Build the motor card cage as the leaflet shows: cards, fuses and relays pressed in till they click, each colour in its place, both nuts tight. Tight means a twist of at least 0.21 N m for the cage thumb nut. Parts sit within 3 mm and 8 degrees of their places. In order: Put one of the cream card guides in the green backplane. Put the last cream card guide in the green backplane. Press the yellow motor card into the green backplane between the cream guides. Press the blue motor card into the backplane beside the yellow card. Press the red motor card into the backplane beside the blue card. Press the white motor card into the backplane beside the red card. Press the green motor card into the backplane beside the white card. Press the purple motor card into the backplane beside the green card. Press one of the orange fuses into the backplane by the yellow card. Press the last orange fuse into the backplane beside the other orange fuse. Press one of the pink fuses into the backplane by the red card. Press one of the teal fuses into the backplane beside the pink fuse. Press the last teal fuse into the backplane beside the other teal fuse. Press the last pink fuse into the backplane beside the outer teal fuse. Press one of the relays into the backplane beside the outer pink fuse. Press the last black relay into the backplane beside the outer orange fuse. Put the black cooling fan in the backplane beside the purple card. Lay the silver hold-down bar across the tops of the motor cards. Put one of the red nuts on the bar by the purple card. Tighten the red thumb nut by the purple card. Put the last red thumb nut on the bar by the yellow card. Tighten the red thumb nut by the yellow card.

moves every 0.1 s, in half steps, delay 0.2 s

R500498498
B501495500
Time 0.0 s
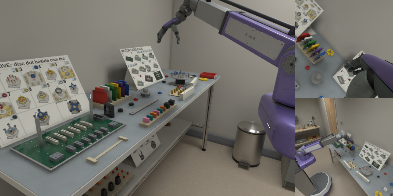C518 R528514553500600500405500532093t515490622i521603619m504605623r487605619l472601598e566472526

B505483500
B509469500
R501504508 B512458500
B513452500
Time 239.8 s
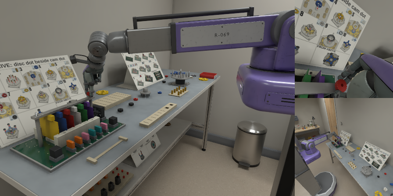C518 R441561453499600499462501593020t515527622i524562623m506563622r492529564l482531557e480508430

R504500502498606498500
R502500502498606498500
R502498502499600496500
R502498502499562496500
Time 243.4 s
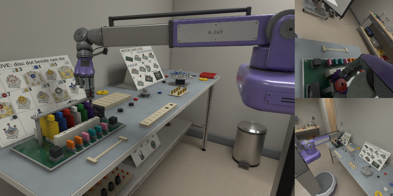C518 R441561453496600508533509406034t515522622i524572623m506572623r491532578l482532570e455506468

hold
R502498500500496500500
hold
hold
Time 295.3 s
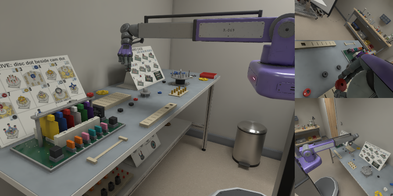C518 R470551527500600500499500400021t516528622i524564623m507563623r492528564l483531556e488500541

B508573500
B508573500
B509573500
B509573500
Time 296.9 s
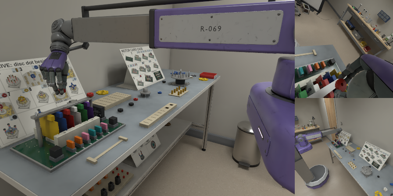C518 R422551424500600500499500400021t516528622i524564623m507563623r492528564l483531556e441500440

B504535500
B504531500
B503526500
B503522500
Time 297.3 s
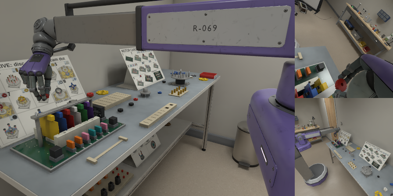C518 R415551408500600500499500400021t516528622i524564623m507563623r492528564l483531556e433500424

B502516500
Rt500512497 B501511500
B501506500
hold
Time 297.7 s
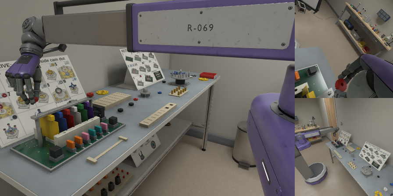C518 R411551400500600500499500400021t516528622i524564623m507563623r492528564l483531556e429500414

hold
hold
hold
hold
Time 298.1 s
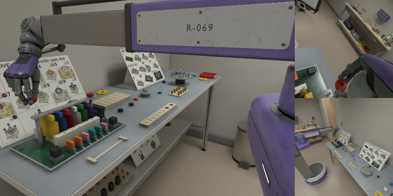C518 R411551399500600500499500400021t515528622i524564623m507563623r492528564l483531556e428500414

R505510509
R506522517
R504526513
R503526504502498500500
R504514501
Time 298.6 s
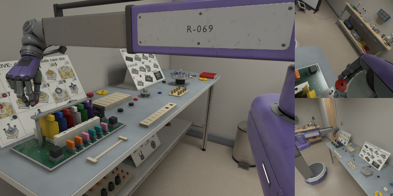C518 R411554402500600499499499400021t515528622i524564623m507563623r492528564l483531556e429503416

hold
R502498500
hold
R502498500
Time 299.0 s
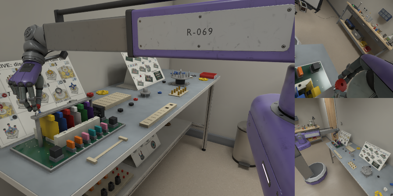C518 R411557402500600500500500400021t515528622i524564623m507563623r492528564l483531556e428505416

hold
R502498500
R500498500498500502500
R500502498
R502506498
R502506500
R502508500
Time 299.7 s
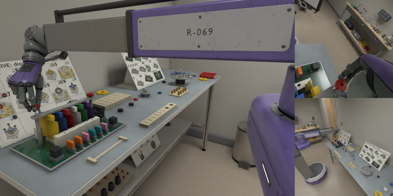C518 R411557402500600499499499400021t515528622i524564623m507563623r492528564l483531556e428506416

R502510500
R502510498
R502508498
R502506500
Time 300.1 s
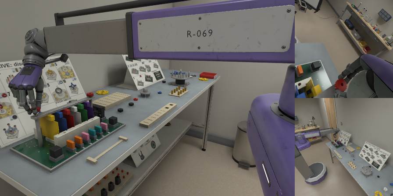C518 R411560402500600499500499400021t515528622i524564623m507563623r492528564l483531556e428508416

Rt501513496
Rt501514496i499494499m499492497
hold
hold
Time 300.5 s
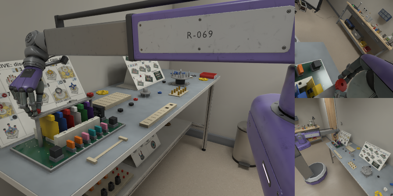C518 R411561402500600499500499400020t515528622i524564623m506563623r492528564l483531556e428509416

R502500500500524500500
R502500500500552500500
R502500502500578500500
R502500502500598500500
R502500502500608500500
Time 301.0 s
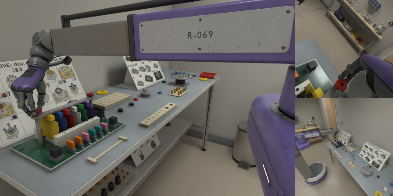C518 R411561402500600500474500403020t515528622i524564623m506563623r492528564l483531556e433509416

R502500502500612502500
R502500502502612502500
R502500502502612502500
R504500502502612502500
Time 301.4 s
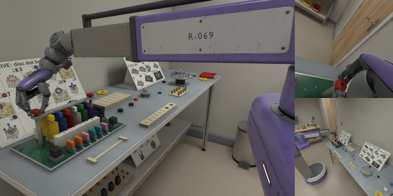C518 R411561402501600499412500452020t515529622i524564623m506563623r492528564l483531556e451509407

R504500502502610500500
R502500500502608500500
R502500500502606502500
R502500500502608502500
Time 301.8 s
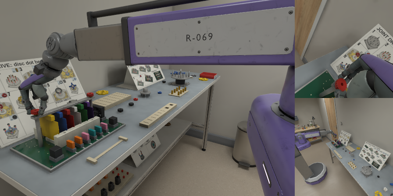C518 R411561402501600499405501532020t516529622i524565623m506563623r492528564l483531556e460508387

R502500500502610500500
R502500502502610498500
R502500502502612498500
R504500502500612498500
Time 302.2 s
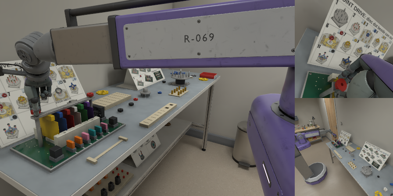C518 R411561402499600499468501595020t515528622i524564623m506563623r492528564l483531556e448508369

R504500501500612498500
R502500500500610498500
R502500500498612498500
R502500500498612498500
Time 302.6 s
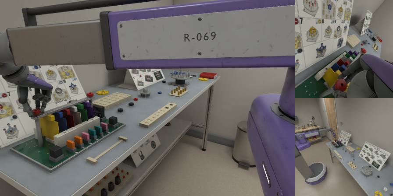C518 R411561402498600500539501592020t515528622i524564623m506563623r492528564l483531556e432508367

R502500500499606496500
R502500500499568496500
R502498502498526498500
hold
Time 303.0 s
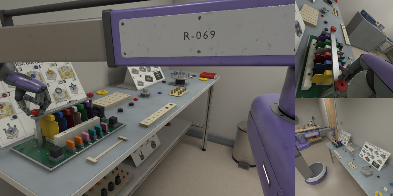C518 R411561402499600501593500538020t514528622i524564623m506563623r492528564l483531556e412509378

R504500501
Rt501512497i499496499m500494498
R502498500498496500500t500505499i500498500m500498500r500500499
R502498502498490502500t500500499i500501500m500501500r500500499
R504498502500488502500t500499500r499500500
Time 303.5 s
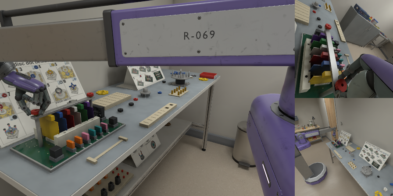C518 R411561402500600500594500533020t514528622i524563623m506563623r492528564l483531556e410509381

R504498502500484502500i500501500m500501500r499500500
R502496500500464502500t500499500i500501500m500501500r500500499
R502494500500438502500t500498500i500503500m500503500r500500499
R502494500500416502500t500495499i500506499m500508499r500500503l500500502
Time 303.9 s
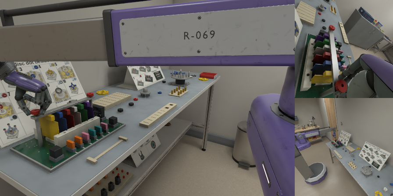C518 R411561403499600499591501542024t514526623i524565623m506564623r491528565l483531556e412509379

R502494502500400502500t500496500i500506500r500500505l500499506
R502496500500392502500t501499500m500504500r500502509l500500506
R502498500500392502500i500502500l500501509
R502498500500390502500r500501503
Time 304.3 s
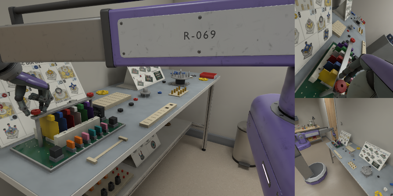C518 R411561403499600497544503590035t514521622i524571623m506572623r492528569l483530560e429507369

R502496500499390504500t500501500r500501504l500502507
R502496500499392504500l500500504
R502498500500392502500l500501502
R502498500498392502500l500501502
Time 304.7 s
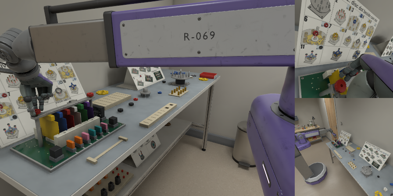C518 R411561403502600496473504596035t515522622i524572623m506572623r492530575l482532567e444507370

R502496500498392502500
R500496500498392502500
R500496500498392502500l500500501
R500496500498392502500
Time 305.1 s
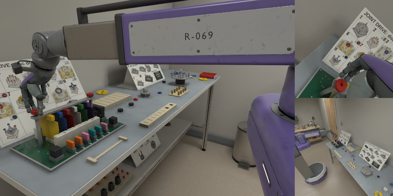C518 R411561402506600498412506546034t515523622i524572623m506572623r492531578l482532570e457507382

R502498500498392500500
R502498500498390500500
R502496500498392500500
R502496498498392498500
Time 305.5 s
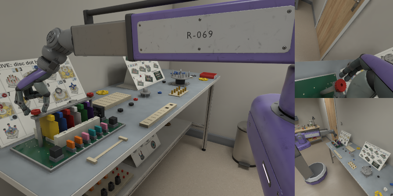C518 R411561402506600503406507468034t515523622i524572623m506572623r492531578l482532570e454507399

R502498498500392498500
R502500498500390498500
R502500498500390498500
R504500501500392498500
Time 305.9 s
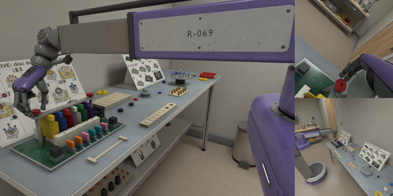C518 R411560402502600508458508409034t515523622i524572623m506572623r492531578l482532570e439506411

R504500501500398498500
R502498500501432496500
R502498498501474496500
hold
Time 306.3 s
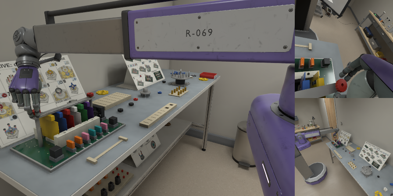C518 R411561402495600508537509407034t515523622i524572623m506572623r492531578l482532570e422507410

R502498500
hold
hold
R502498500500504500500t500504500i500497500m500497500
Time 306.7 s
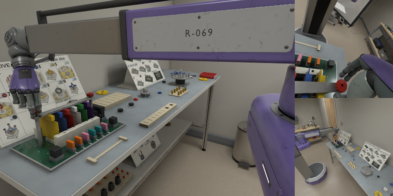C518 R411561402496600508547509412034t515523622i524572623m506572623r492531578l482532570e419507408

R502498500500510502500t500506500i500495500m500495500
R502498500500512502500t500506500i500495500m500495500
R502498500500512500500t500505500i500494500m500495500
R502498498500512500500t500500499i500494500m500495500
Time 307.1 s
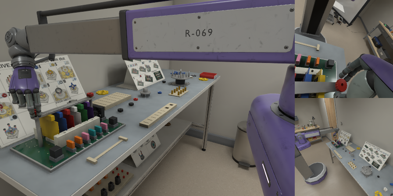C518 R411561402496600508543509410026t515527622i524568623m506568623r492531578l482532570e420507409

R502498498500518500500t500502500i500497500m500499500
R502498500500538500500t501509497i499497499m500497498r500500499l501500499
R500498500500564500500t502517495i499494499m500494497r500499496l501499496
R500498500500588502500t503515495l502499496
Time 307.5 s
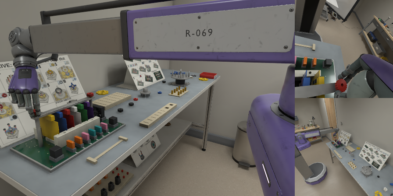C518 R411561402497600508534509406023t514527622i524564623m506565623r492531578l482532570e421507410

R500498500500602502500t503515495i499493498m500493498r500499496l502499496
R500498500500608502500t502516494i498491497m500492497r500499496l502499496
R500498500500612502500t502519494i498491498r500499496l501499496
R500496500500612502500r500499496l501499496
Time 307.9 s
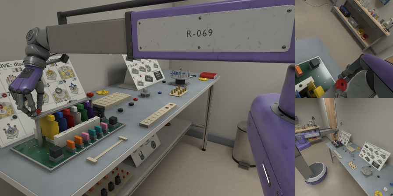C518 R411561402503600509474509404020t515529622i524565623m506565623r492530575l483531566e434507411

R500496502500610502500r500499496l500500497
R500498502502610502500r500499496l500500497
R500498502502612500500r500499496
R502498502502612500500r500499496l500500498
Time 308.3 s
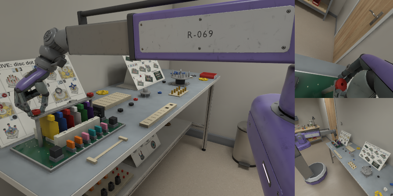C518 R411561402509600503411509456020t515530622i524565623m507565622r492529570l484530561e451507402

R502498502502612500500
R502498502502610500500
R502498502504610501500
R501498504504612499500t503518493m499492497r500501498l501501499
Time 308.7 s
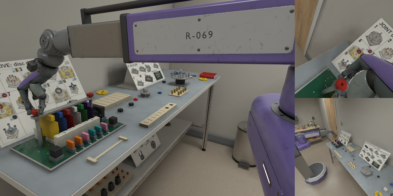C518 R411561402509599495408510537020t515530622i524565623m507565622r492528566l483530558e456506386

R501498504502612498500
R503498504502610498500
R504498502500612498500t503519493r499501498
R504498502501612496500
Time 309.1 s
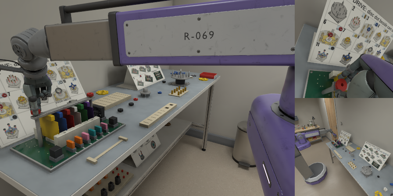C518 R411561402501600490475510596020t515529622i524564623m506564622r493528565l484531556e442507371

R504498502501614496500
R504498502501612496500
R506498501499610496500
R506498501498610498500
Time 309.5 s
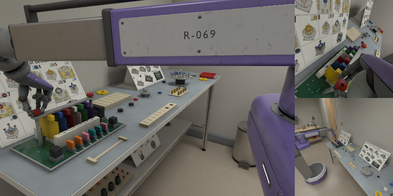C518 R411561402494600492547510588020t515529622i524564623m506564622r492529564l483531556e428507372

R504496501498604498500
R504496501496566498500
hold
R504496501498504498500
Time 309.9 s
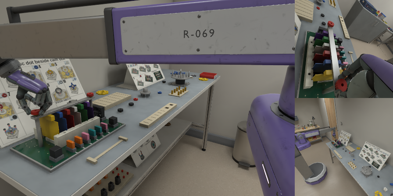C518 R411561402490599499596510526020t515529622i524564623m506564622r492529564l483531556e414507383

hold
hold
R504498501498494500500t503515495i499493498m500495498l500500501
R504498502498490500500t501505499i500498500m500498500r500500499l500500501
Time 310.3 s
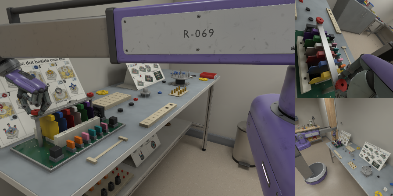C518 R411561402491600499598509515020t514529622i524564623m506564622r492529564l483531556e412507385

R504496502500488500500t500499500i500501500m500501500r501500500l501500500
R504496501500482500500r501500500l501500500
R504496502500460500500i500501500m500501500r499500500
R502496502500436500500t500500499i500501500m500501500r499500500
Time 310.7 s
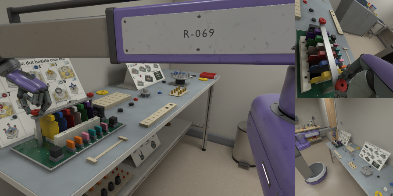C518 R411561402491600498597509521022t515528622i524565623m506565623r492529564l483531556e413507384

R502496500500412500500t499498499i500503500m500503500
R502496500502394500500t499495499i500507500m500506500r500500503l500499504
R502496500502388500500r500501507l499500508
R500496500502388500500t500498500m501503500r500501505l499500506
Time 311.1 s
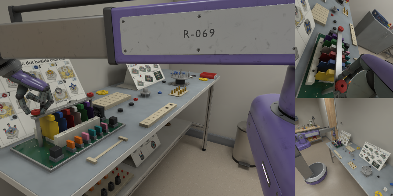C518 R411561403493600493572510569027t515525622i524567623m506568623r492529565l483531556e423506374

R500496500502386502500t501501500r499500503l499502509
R500496500502384502500r499501503
R500498498502386502500l500501506
R500498500502386502500r500501503
